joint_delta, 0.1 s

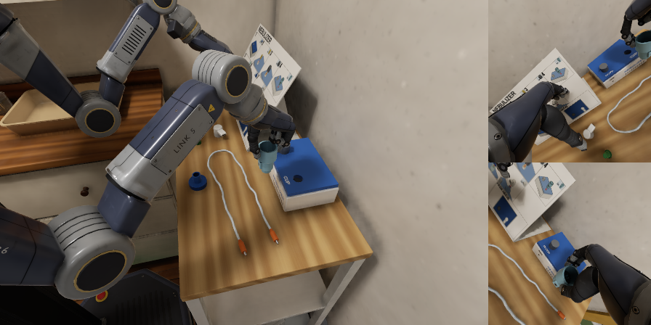R joints -22 35 -5 81 -4 -80 10, 559 13 176, -2 0 -100, 96 27 -2, 35, tips 15 21 124, 24 70 125, 5 72 125, -10 43 56, -22 41 51. L joints 9 29 7 101 12 -96 -22, 525 267 222, 0 0 -100, -98 17 0, 96, tips 15 12 123, 21 -106 124, 4 -106 125, -13 -107 122, -28 -104 102. Torso joints 692. Base. Camera 369 -379 549, 24 68 -69, 94 -34 -2

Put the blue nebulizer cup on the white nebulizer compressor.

R531560512383521565461485t503538485i498481494m500481493r500500500l501499500 L500500500500500499500500 B500500500
